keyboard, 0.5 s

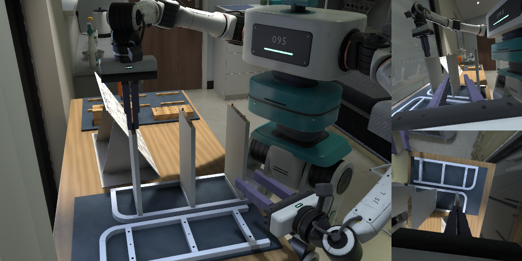R -157 381 841, 0 100 0, -97 0 -25, 4. L 127 477 729, -54 0 84, 84 -1 54, 45. Base. Camera 675, 0 43 90, 100 0 0

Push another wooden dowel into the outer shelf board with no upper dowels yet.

R> z14
